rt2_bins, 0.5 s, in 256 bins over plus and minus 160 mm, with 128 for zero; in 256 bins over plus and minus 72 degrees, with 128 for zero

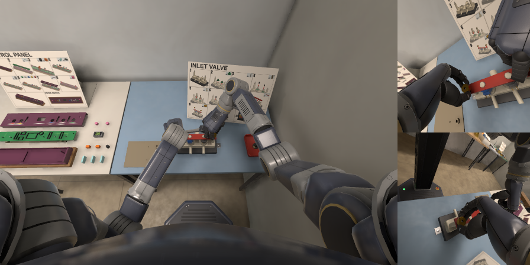R 453 -69 128, 0 -1 -100, -68 73 -1, 16, tips 14 30 124, 24 61 126, 6 61 125, -10 40 62, -21 40 55. L 451 87 129, 0 1 -100, -98 -22 0, 16, tips 16 -31 124, 25 -62 126, 7 -61 125, -10 -41 61, -21 -40 56. Base. Head 0 62. Camera 98 0 818, 47 0 -88, 0 -100 0

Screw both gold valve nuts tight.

0 127 128 128 128 128 50 253 129 133 126 127 125 127 128 126 126 128 129 125 127 129 126 127 129 128 128 129 51 253 128 128 128 128 128 128 128 128 128 128 127 125 127 128 125 128 128 128 128 128
